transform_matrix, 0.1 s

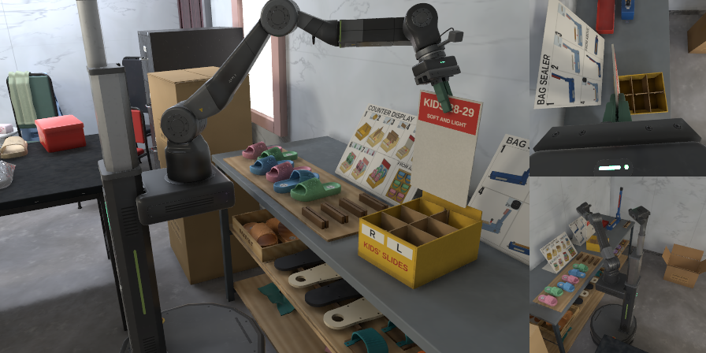R 592 -547 382, 7 -47 -88, -99 -12 -2, 2. Base. Camera -251 -1360 621, 37 86 -35, 91 -40 -4
matrix: 0.102 -0.992 0.072 0.592 -0.875 -0.124 -0.468 -0.547 0.473 -0.015 -0.881 0.382; gripper: 0.002
base: 0.000 0.000 0.000

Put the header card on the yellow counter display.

matrix: 0.100 -0.992 0.076 0.605 -0.876 -0.124 -0.466 -0.570 0.471 -0.020 -0.882 0.374; gripper: 0.000
